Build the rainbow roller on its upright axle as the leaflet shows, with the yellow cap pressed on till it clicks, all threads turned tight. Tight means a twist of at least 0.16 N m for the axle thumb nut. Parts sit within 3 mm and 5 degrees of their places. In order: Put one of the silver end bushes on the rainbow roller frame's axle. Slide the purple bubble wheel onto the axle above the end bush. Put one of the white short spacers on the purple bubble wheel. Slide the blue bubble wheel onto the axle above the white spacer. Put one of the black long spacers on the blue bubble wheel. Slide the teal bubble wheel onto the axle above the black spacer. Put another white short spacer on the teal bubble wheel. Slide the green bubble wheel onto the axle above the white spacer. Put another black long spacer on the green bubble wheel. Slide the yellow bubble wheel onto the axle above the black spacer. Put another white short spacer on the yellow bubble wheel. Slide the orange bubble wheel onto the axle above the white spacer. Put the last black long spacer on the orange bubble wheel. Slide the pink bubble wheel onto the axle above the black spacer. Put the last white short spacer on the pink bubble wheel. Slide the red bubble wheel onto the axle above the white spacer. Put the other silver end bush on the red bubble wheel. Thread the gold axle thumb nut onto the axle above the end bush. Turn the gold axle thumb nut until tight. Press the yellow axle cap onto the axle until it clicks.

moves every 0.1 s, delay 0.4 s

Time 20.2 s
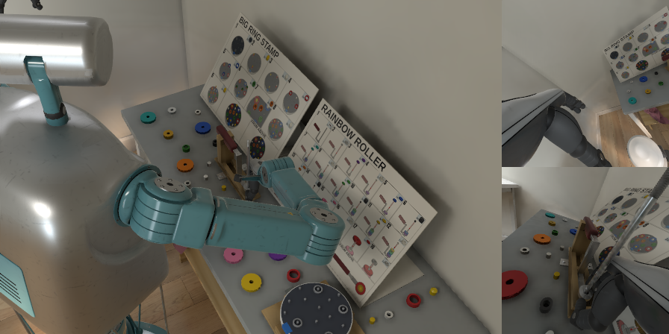C546 R501791502469595500502500600017t517524607i517569608m506543568e534722412 L359693559500600500442500418096t515512623i521394624m504394625e296680498

R527469496
R530464488
R525463476
R518465468500499500500
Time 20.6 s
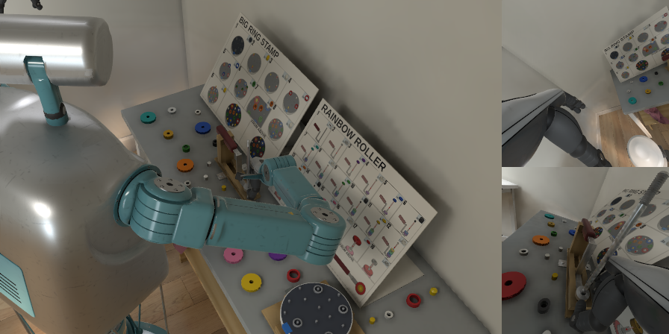C546 R503788502469595500502500600019t517523606i517571608m506543573e535719410 L359693559500600500442500418096t515512623i521394624m504394625e296680498

R513470467e502479465
R508476473500499500500e500482472
R505484482
R503492490
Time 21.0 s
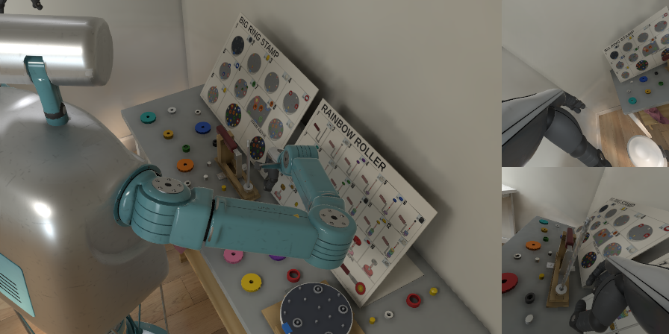C546 R515772494469595501502500600019t517523606i517571608m506543574e538710398 L359693559500600500442500418096t515512623i521394624m504394625e296680498

R501497496
hold
R500500500
hold
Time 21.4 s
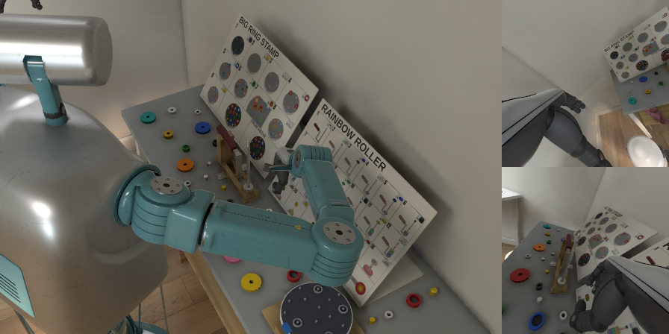C546 R518763484470595501501499600019t517523606i517571608m506543574e538705389 L358693559500600500442500418096t515512623i521394624m504394625e296679498

B498496498
B494485493
B490471487
B486459481
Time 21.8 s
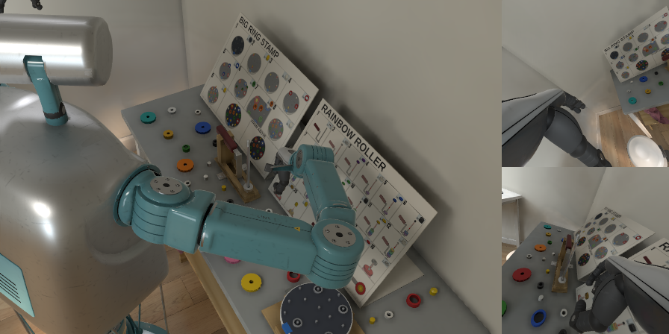C546 R518763484470595500501500600019t517523606i517571608m506543574e538704388 L358693559500600500442500418096t515512623i521394624m504394625e296679498

B483452478
B483451478
B485457480
B489468485
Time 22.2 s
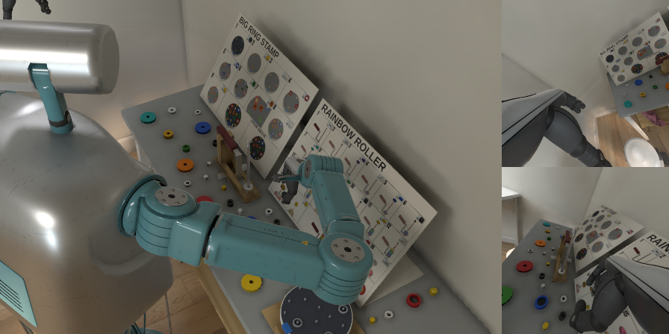C546 R527763469470595501505500600019t517523606i517571608m506543574e543704374 L370693551500600500439500420096t515512623i521394624m504394625e306679492

B494482491
hold
hold
hold
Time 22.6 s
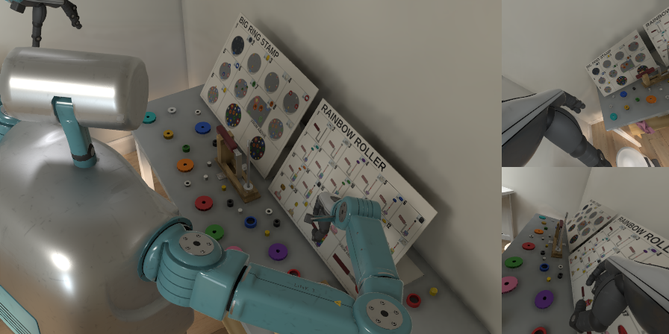C546 R541763446470595504510500599019t517523606i517571608m506543574e550704353 L389693536500600500435500424096t515512623i521394624m504394625e319679483

hold
hold
hold
hold
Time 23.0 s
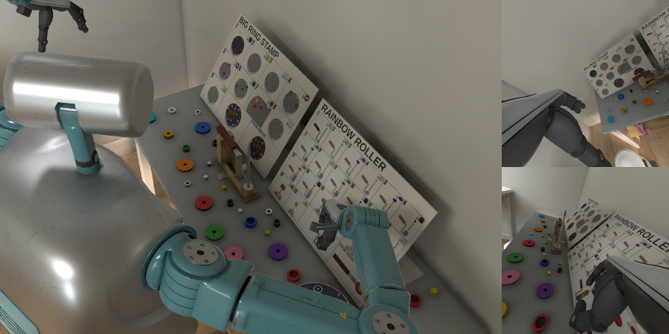C546 R542763444470595504511500599019t517523606i517571608m506543574e552704347 L391693535500600500434500425096t515512623i521394624m504394625e323679481

R493506503500499500500t500495500i500505499
R486514506500498500500t499492501i499508500
R477523511500498500500
R471529514500497500500
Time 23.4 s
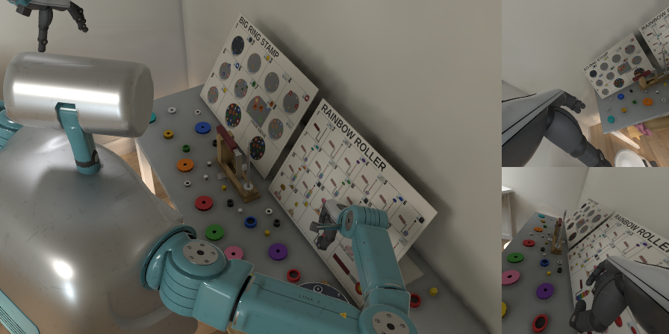C546 R542763443470595504511500599019t517523606i517571608m506543574e552704347 L391693535500600500434500425096t515512623i521394624m504394625e323679481

R468533515500496500500
R469534515500496500500
R475534511500497500500
R484532507500498500500
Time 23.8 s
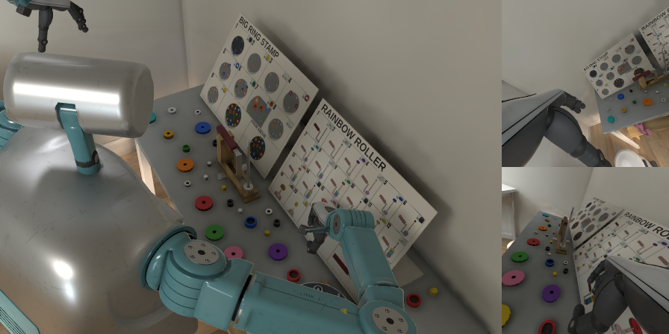C546 R533772448470595502508500600031t516515607i516578608m506543574e552709353 L391693535500600500434500425096t515512623i521394624m504394625e323679481

R492524503
R497516501500499500500
R499508500
hold
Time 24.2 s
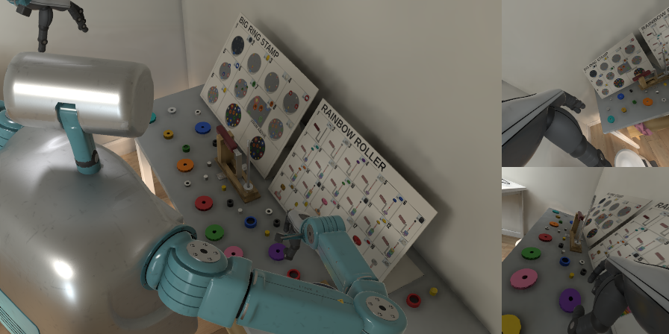C546 R523786453469595500503500600031t516515607i516579608m506543574e551718361 L391693535500600500434500425096t515512623i521394624m504394625e323679481

R501500500
hold
hold
hold
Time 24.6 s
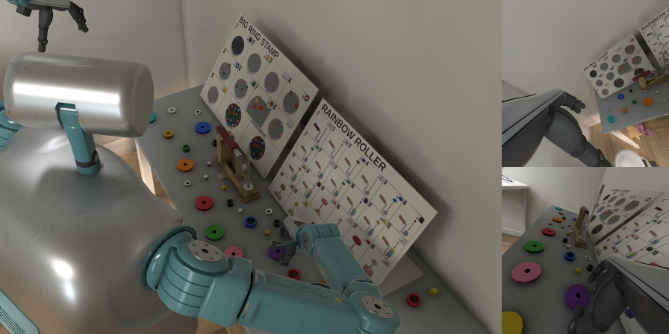C546 R522791453469595500502501600031t516515607i516579608m506543574e551720362 L391693535500600500434500425096t515512623i521394624m504394625e323679481

hold
R498504500
R496509501
R496511501
R497509500
R497508500e500501503
R498507500t500502499i500497499
R499505500t501505499i501495500
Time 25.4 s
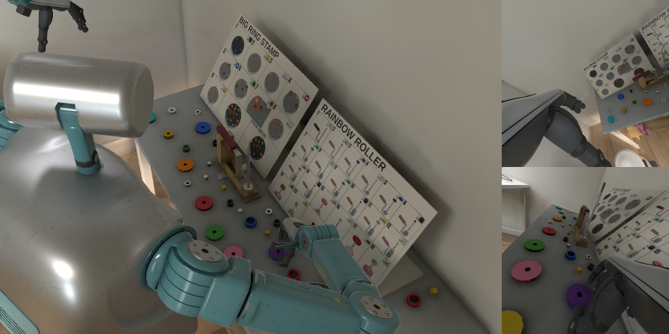C546 R521793453469595500502501600031t516515607i516579608m506543574e550722363 L391693535500600500434500425096t515512623i521394624m504394625e323679481

R499504500
Rt500503500i500499500
Ri500499499
Rt499504500i500496499m500500497
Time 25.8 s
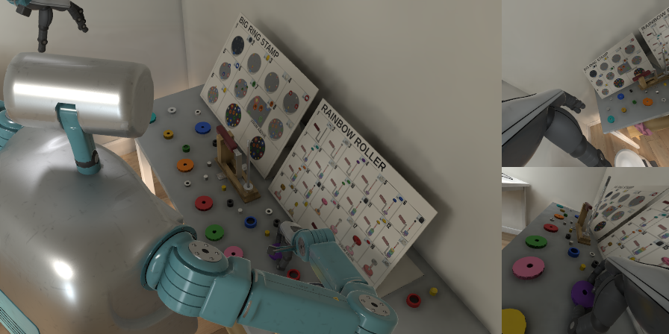C546 R520796453469595500502500600031t516515607i516578608m506543574e550723364 L391693534500600500434500425096t515512623i521394624m504394625e323679481

hold
R500502500t500505499i501495499m500500497
Rm500500497
R500501500m500500497
R500497500m500500497
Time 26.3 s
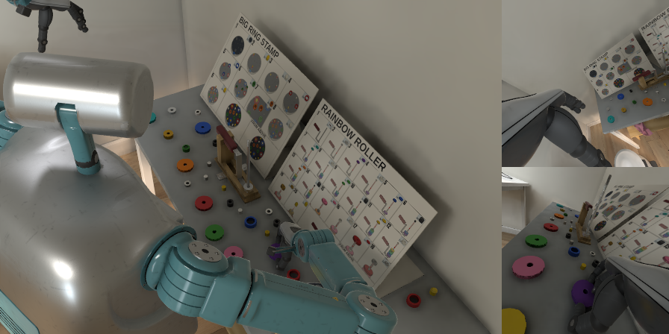C546 R520797453469595500502501600027t516518607i516575607m506543572e550723364 L391693534500600500434500425096t515512623i521394624m504394625e323679481

R500492500
R499481502m500500497
R498472506
R494465516
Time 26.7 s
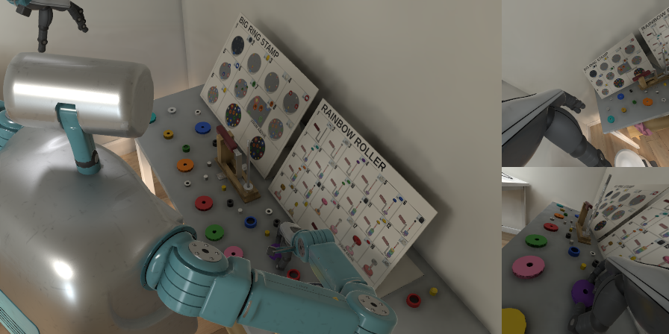C546 R520797453469595500502501600026t516519606i517575607m506543569e550723364 L391693534500600500434500425096t515512623i521394624m504394625e323679481

R489462526m500501497
R487461532
R487460534
R486460534e501487533
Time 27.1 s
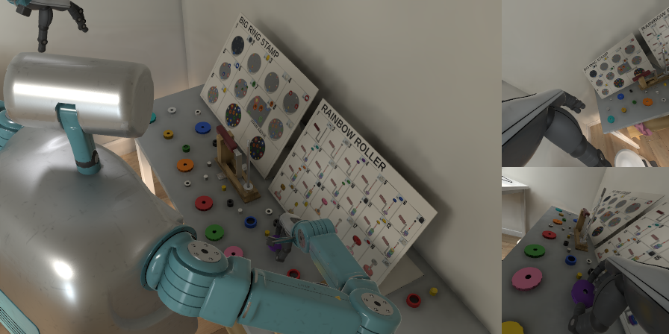C546 R519785457469595500502500600026t516519606i517575607m506543566e551719365 L391693534500600500434500425096t515512623i521394624m504394625e323679481

R486460534e499485535
R487461534501500500500e497485535
R486461534e495484535
R486461534
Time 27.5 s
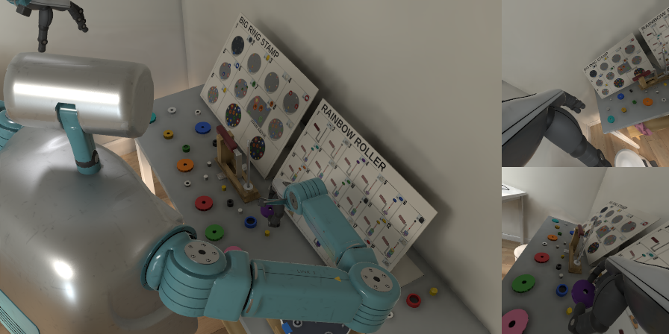C546 R514770469469595500502500600026t516519606i517575607m506544563e552717375 L391693535500600500434500425096t515512623i521394624m504394625e323679481

R486464535
R486474536
R486486535
R489495528
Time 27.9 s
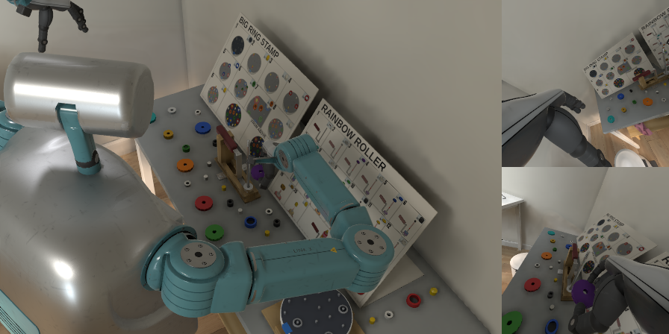C546 R507751486469595501502500600026t516519606i517575607m506544563e550708394 L391693534500600500434500425096t515512623i521394624m504394625e323680481

R493500518
R497501508
hold
hold
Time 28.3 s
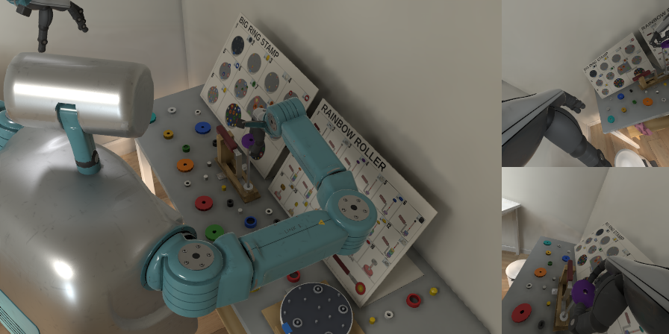C546 R502744499469595500502500600026t516519606i517575607m506544563e546705406 L391693535500600500434500425096t515512623i521394624m504394625e323680481

hold
hold
hold
hold
hold
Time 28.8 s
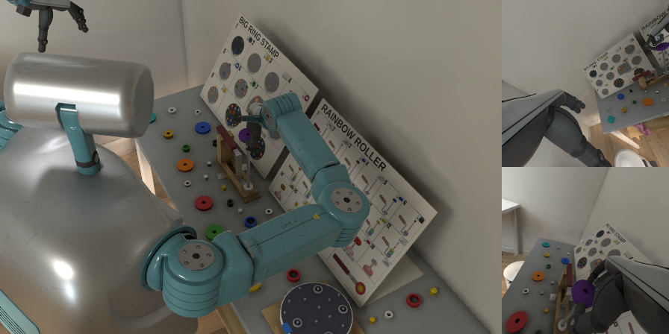C546 R501744502469595501502500600026t516519606i517575607m506544563e543705410 L391693535500600500434500425096t515512623i521394624m504394625e323680481

hold
R501503500
R502507500
R501510499
R500513499
R500522500
R500532501e497513499
R500539500e496516499
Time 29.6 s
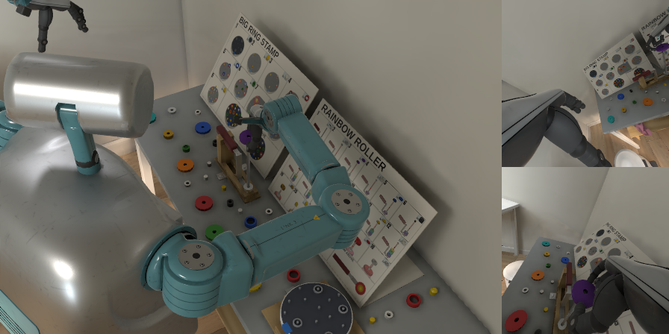C546 R502746502469595501502500600026t516519606i517575607m506544563e543706410 L391693535500600500434500425096t515512623i521394624m504394625e323680481

R500541500e495519499
R500542500
R500542500
R500542500
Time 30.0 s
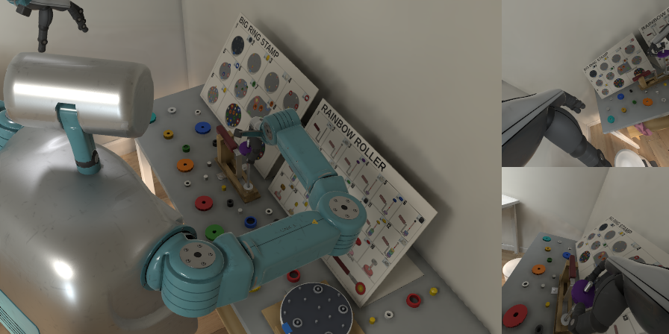C546 R502759502469595501502500600026t516519606i517575607m506544563e542712409 L391693535500600500434500425096t515512623i521394624m504394625e323679481

R500540500
R501534500
R500526500t500503499i500496499
R500515500t500501500i500499500
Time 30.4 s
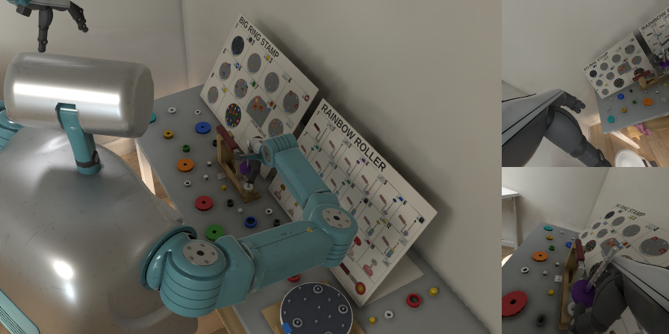C546 R501777502469595501502500600026t516519606i517575607m506544563e538721409 L391693534500600500434500425096t515512623i521394624m504394625e323680481

Rt500499500i500501500
R501501500t499498500i500501500
Ri500502500
R500500500t499497501i499502501
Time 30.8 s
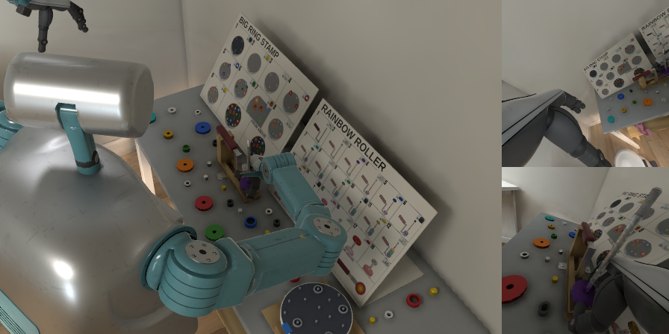C546 R501788502469595501502500600026t516519606i516575607m506544563e535727410 L391693535500600500434500425096t515512623i521394624m504394625e323680481

Rt500497502i500503502
Ri500502502m500500502
R501499500t500499501i500501501m500499506
R506494500m500500506
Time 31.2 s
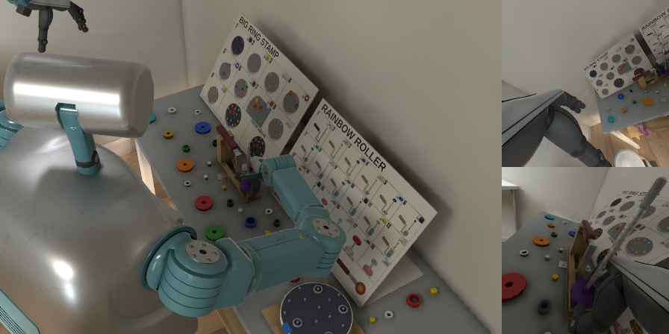C546 R502789502469595501502500600029t516517607i516577608m506544563e535727409 L391693535500600500434500425096t515512623i521394624m504394625e323680481

R513489499t500503498i500497498m500500509
R524487495500501500500t501508498i501492498e512488492
R532488488500503500500t501512498i501488498
R529492475500509500500t501511499i501490499
R519499464499514500500t500500499i500499499
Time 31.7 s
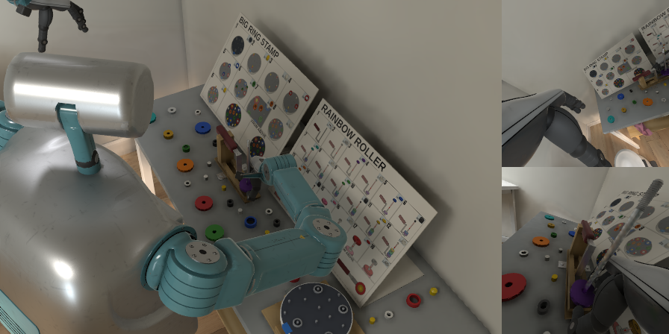C546 R503788502469595501502500600033t516514608i516580610m506544568e535727409 L391693535500600500434500425096t515512623i521394624m504394625e323680481

R511509466499514500500t500495500i500499500
R506516475500512501500t500497500i500498500
R503518486500508501500t500501500
R501515494500505500500t500504500
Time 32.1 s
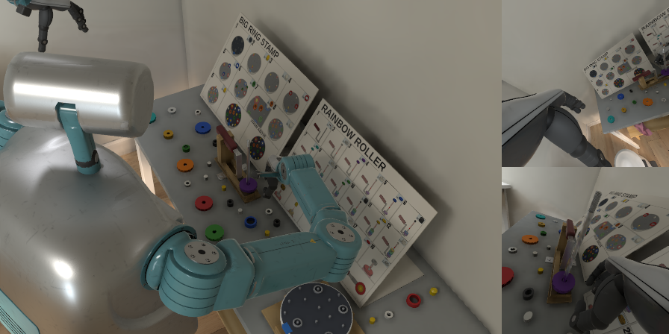C546 R515783494470595504511500599016t517526606i517568607m506544574e544723397 L391693535500600500434500425096t515512623i521394624m504394625e323679481

R501508498t501504500
R500502500t500501500
Rt500502499i500497499m500500498
Rt500501500i500500501m500499500
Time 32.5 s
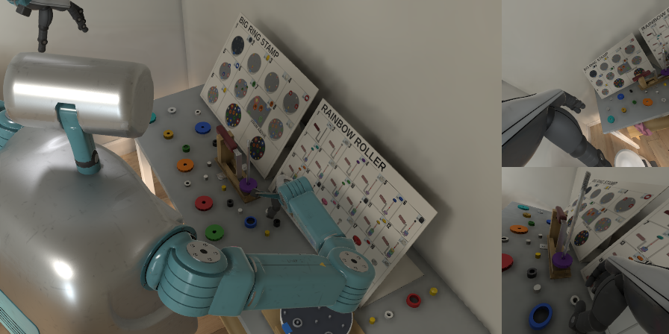C546 R517789485470595508526500597019t517522606i517567607m506544574e545727389 L391693534500600500434500425096t515512623i521394624m504394625e323679481

Ri500498500
Rt501501501i500501501m500500501
Rt500501500
Rt500501500i500501500
R500501500
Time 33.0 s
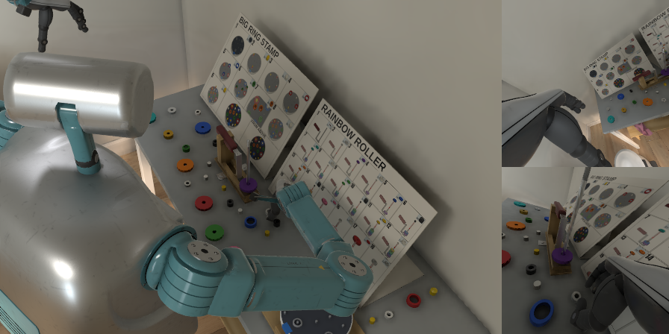C546 R517791485470595509528500596013t517527606i517566608m506543574e545728389 L391693535500600500434500425096t515512623i521394624m504394625e323679481

R498505501
R496510501
R496511501
R497509501
R497508501
R497507501t500503500i500497500
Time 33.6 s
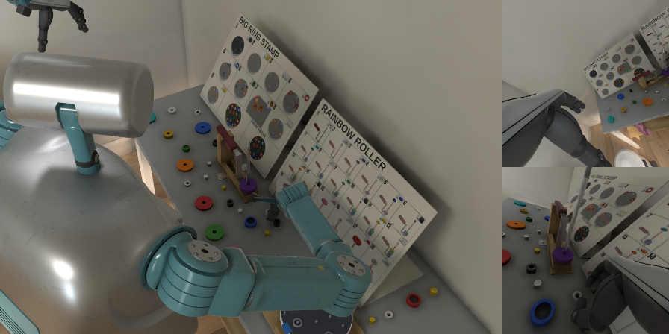C546 R516793485470595509528500596013t517528606i517566608m506544574e544730389 L391693535500600500434500425096t515512623i521394624m504394625e323679481

R499506500t500505500i500495500
hold
R501503500i501495500
Ri501495500
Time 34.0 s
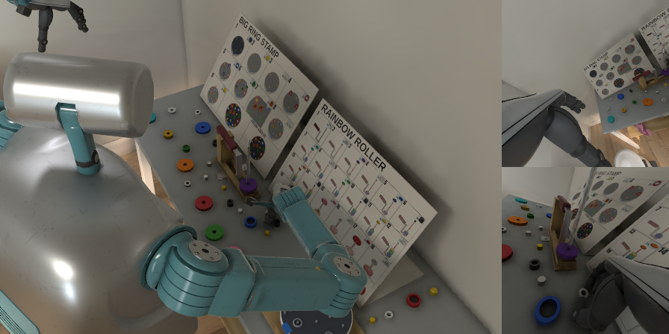C546 R515797486470595509528500596012t517528606i517566608m506544574e542732390 L391693535500600500434500425096t515512623i521394624m504394625e323679481

Rt500499500i500499500
Ri500499499m500500499
Rt500500499m500500497
Rt500502499i500497499
R500502499t500502500m500500497
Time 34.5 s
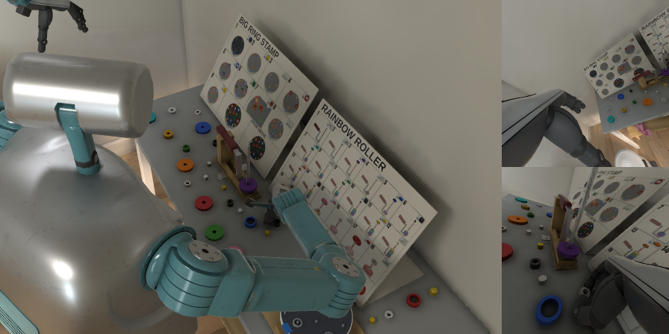C546 R515797486470595509528500596006t518532606i518561608m506543574e542732390 L391693534500600500434500425096t515512623i521394624m504394625e323679481

Rm500500497
R500501499
R500498499m500500497
R500493499
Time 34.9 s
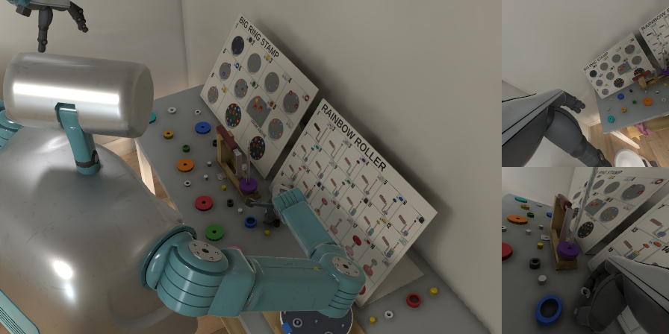C546 R515797486470595509528499596005t518532605i518560607m506544571e542732390 L391693534500600500434500425096t515512623i521394624m504394625e323679481

R500483501
R499473502e508485501
R497464504500497500500
R494457507500494500500m500500501
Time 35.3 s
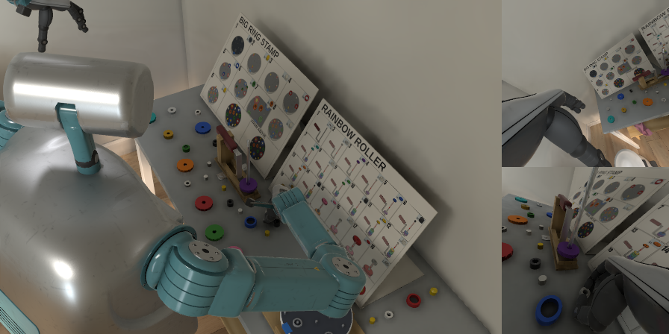C546 R515797486470595509528500596005t518532606i518560608m506544568e542732390 L391693535500600500434500425096t515512623i521394624m504394625e323679481

R492453509499493500500
R491452510499493500500
R491451511500493500500
R491450511500492501500
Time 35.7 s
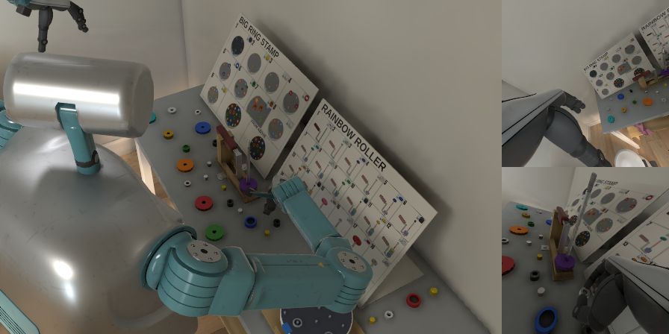C546 R515786487470595509526499596005t518532606i518560608m506544567e545726391 L391693534500600500434500425096t515512623i521394624m504394625e323679481

R491451511500492501500e501473516
R490454513500493500500e498473518
R486466518500494500500
R483479521500494500500
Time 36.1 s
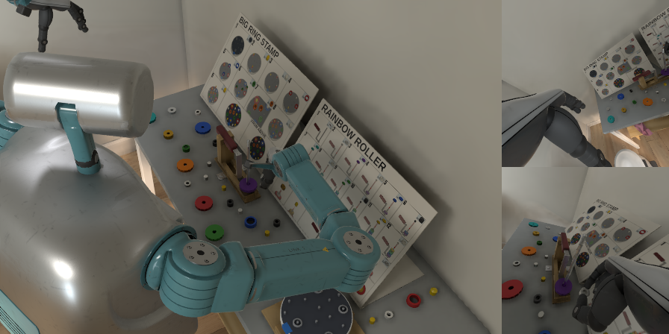C546 R510762491470595505515500599005t518532606i518560608m506544568e548714397 L391693535500600500434500425096t515512623i521394624m504394625e323679481

R485492518
R490499513500499500500
R495501506
hold
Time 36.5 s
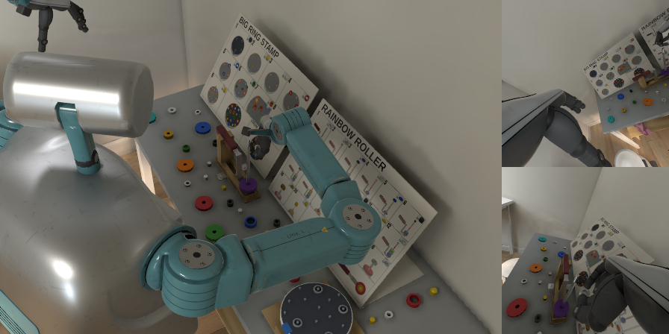C546 R505745498469595501504500600005t518532606i518560608m506544568e545706406 L391693534500600500434500425096t515512623i521394624m504394625e323679481

hold
R500501500
hold
hold
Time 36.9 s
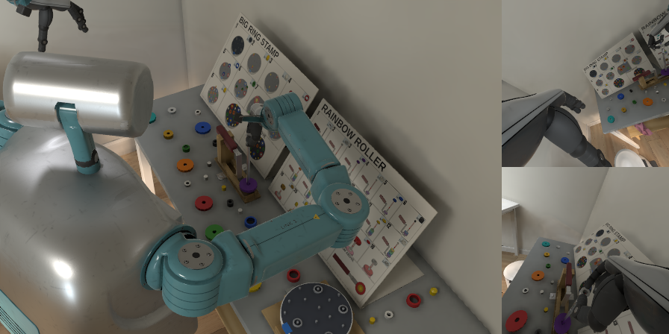C546 R501744502469595501502500600005t518532606i518560608m506544568e543705410 L391693534500600500434500425096t515512623i521394624m504394625e323679481

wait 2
R500503500
R500507499
R500514499
R500521500
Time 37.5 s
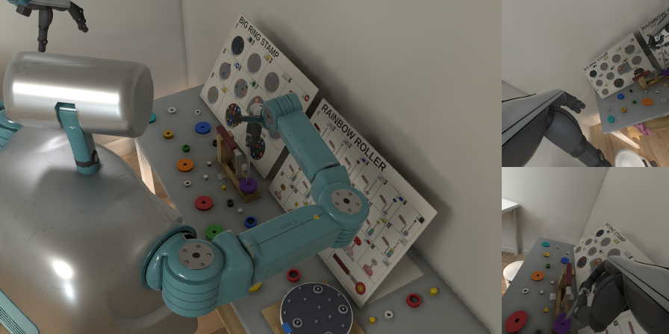C546 R501744502469595501502500600005t518532606i518560608m506544568e543706410 L391693535500600500434500425096t515512623i521394624m504394625e323679481

R500532500
R500540500
R500545500e495520499
R500546500e494519499
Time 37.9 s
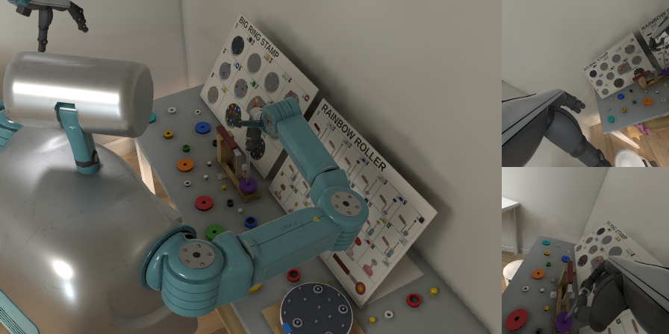C546 R501750502469595501502500600005t518532606i518560608m506544568e542709410 L391693535500600500434500425096t515512623i521394624m504394625e323679481

R500546500
R501544500
R501538499
R500529499i500498499
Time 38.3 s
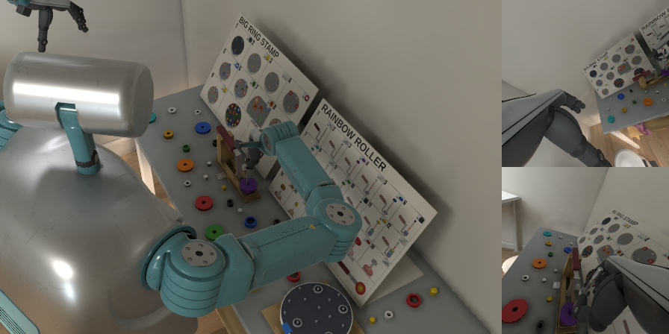C546 R501766502469595500502500600005t518532606i518560608m506544568e541715409 L391693535500600500434500425096t515512623i521394624m504394625e323679481

R500516500i500499500
R500506500t500499500i500501500
R500501500t500498500
Rt500497500i500502500
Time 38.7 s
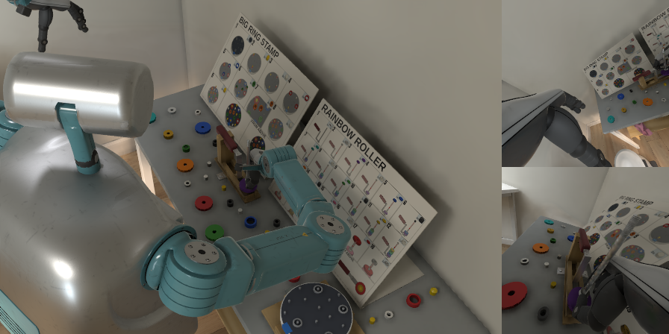C546 R501784502469595500502500600005t518532606i518560608m506544568e537724409 L391693535500600500434500425096t515512623i521394624m504394625e323679481

Rt500497500i500502500
Rt499495500i499506499m500500501
Rt499497500m500500503
Rm500500505
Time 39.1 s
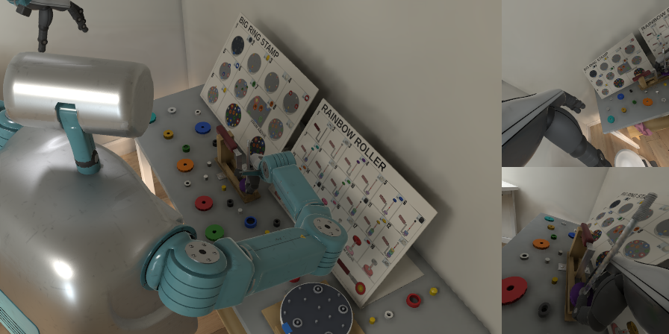C546 R501787502469595501502500600007t518531606i518562608m506544568e535726409 L391693535500600500434500425096t515512623i521394624m504394625e323679481

Ri500501500
Rm500500503 Li499500500m500505500
Rm500500502 Li497500500m500529496
Li495500500m501554477
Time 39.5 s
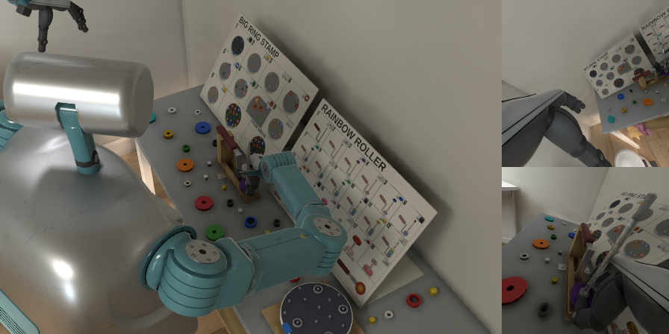C546 R501787502469595501502500600014t517526606i517567607m506543570e535726409 L391693535500600500434500425096t515512623i521394624m504394625e323679481

Li495500500m502554460
Lm502533454
Lm501512470
hold
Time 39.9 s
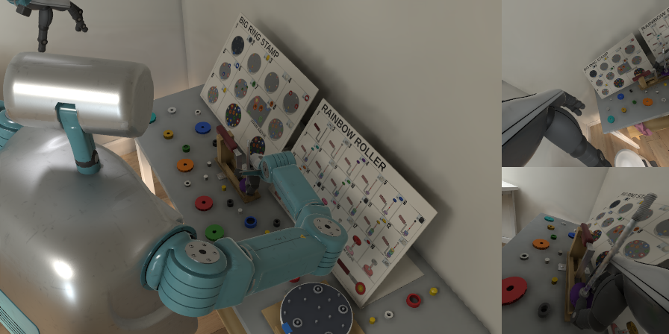C546 R501787502469595501502500600014t517527606i517568607m506543574e535726409 L391693535500600500434500425088t515512623i518394624m505423621e323679481

Lm500501496
hold
hold
hold
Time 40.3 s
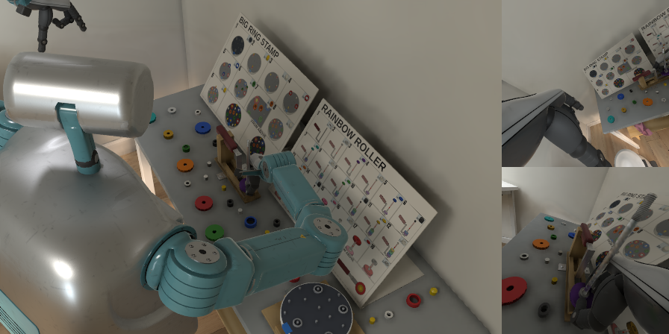C546 R501787502469595501502500600014t517527606i517568607m506543574e535726409 L391693535500600500434500425072t515512623i515395624m506456577e323679481

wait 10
R505492500 L507509503499500499500t500496501i500510501
R512483499 L515519507t500490501i500515501
R523474498t500502500i500498500m500500499 L524529512498501498500t500489501i500516496
R532469496t500501500i500499500m499500500 L531537515498501497500t500488500i500514489
R536470487t500502500i500498500m500500499e520481482 L534541516498501497500t500489496i500512484
R535472477500501500500t500500501i500500501m500500501e522482474 L534541516498501497500t500488489i500504493
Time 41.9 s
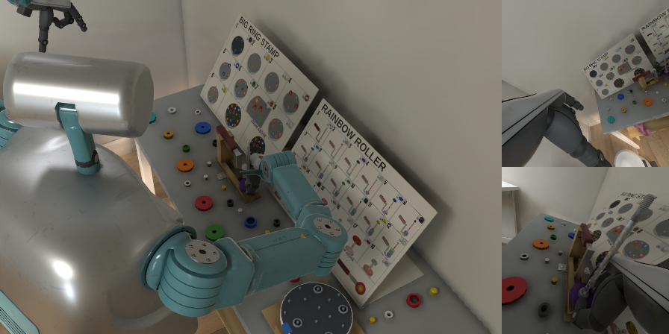C546 R502785502469595501502500600014t517527606i517568607m506543574e536726409 L392694535501600500434500425070t515512623i515397624m506457574e323680481

R534475470500502500500e522485467 L534541516497501497500t500488484i500503493
R532477466 L534541516497501497500t501488495i501505499m500500499
R531478465499502500500 L534542517498501497500t499503501i500501497m500499500
R531478465t500500499i500500499 L534542517498501496500t500500497m500499500
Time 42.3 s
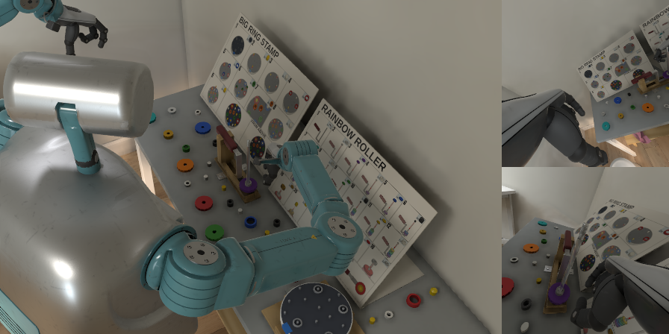C546 R516772498469595501503500600012t517528606i517566607m506543573e545717400 L407712541504600496433499426041t515495623i515420612m506457574e329684492

R532478466500502501500 L534541516498501496500t499496496i500504499m500500499
R532478466500502501500 L534541516498501497500t501484494i502513497m500500497
R531478465499502500500 L534542517498501497500t500500498i500499500m500501500
R531479466e504485467 L534542517498501497500t500504497
